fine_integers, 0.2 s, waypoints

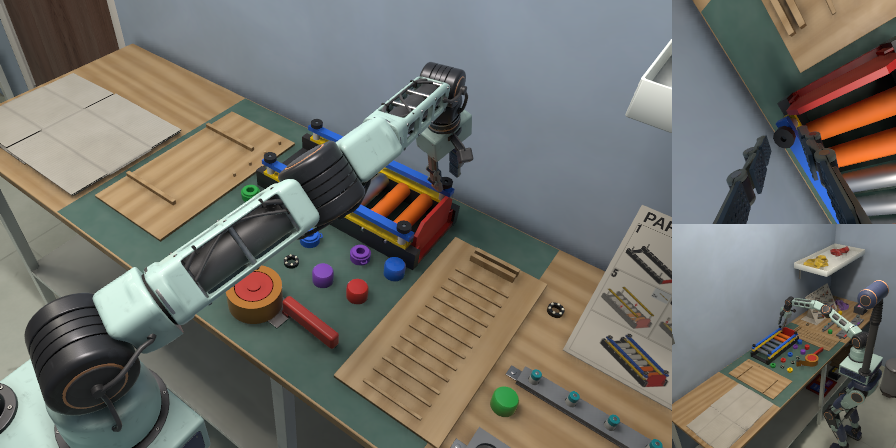R 814 -79 131, 34 -1 -94, -91 26 -33, 40. Base. Camera -100 -461 924, 57 42 -70, 61 -79 2
81408,-7938,13139,-17363,22678,-3091,4005,0,0,0

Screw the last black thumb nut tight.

81457,-7995,13133,-22831,18014,-4160,4004,-13,-6,-4
